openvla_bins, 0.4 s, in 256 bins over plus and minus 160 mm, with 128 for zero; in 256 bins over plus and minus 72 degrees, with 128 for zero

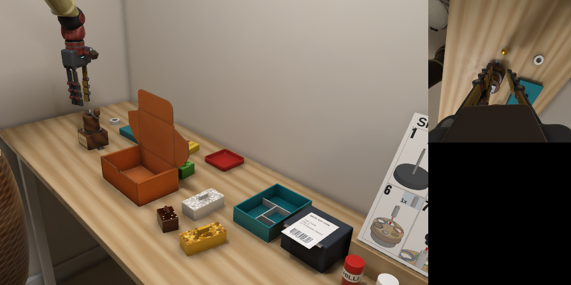R -478 -162 1409, -2 90 43, 42 -38 82, 35. Base. Camera 625, 2 -90 -43

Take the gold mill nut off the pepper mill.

150 124 96 128 152 139 68 128 128 128
